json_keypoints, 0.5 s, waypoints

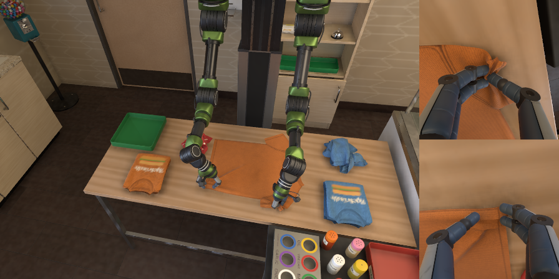R 666 -146 30, 0 0 -100, -3 -100 0, 31, tips 0 -24 144, 12 25 146, -12 25 146. L 698 192 16, -2 1 -100, 87 -49 -2, 0, tips 0 6 141, 12 -8 144, -12 -7 144. Base. Camera 1407 96 1190, -66 -19 -73, -22 97 -6
{"right": {"points": [666.2, -146.1, 150.0, 667.3, -119.9, 30.2, 665.6, -171.2, 29.9], "thumb": [0.0, -23.7, 144.3], "index": [11.5, 24.7, 145.9], "middle": [-11.5, 24.7, 145.8]}, "left": {"points": [700.2, 191.0, 135.9, 706.5, 186.9, 15.7, 689.1, 196.8, 16.2], "thumb": [0.0, 5.7, 141.3], "index": [11.5, -8.1, 144.4], "middle": [-11.5, -7.0, 143.8]}, "base": [0.0, 0.0, 0.000]}

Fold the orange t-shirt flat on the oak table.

{"right": {"points": [664.7, -144.2, 136.4, 665.8, -115.7, 16.3, 663.9, -173.7, 16.5], "thumb": [0.0, -28.4, 145.8], "index": [11.5, 26.9, 147.0], "middle": [-11.5, 26.9, 146.9]}, "left": {"points": [700.3, 191.1, 135.1, 706.6, 187.0, 14.9, 689.2, 196.8, 15.3], "thumb": [0.0, -14.7, 129.1], "index": [11.5, 10.7, 135.1], "middle": [-11.5, 11.0, 134.7]}, "base": [0.2, 0.0, 0.000]}
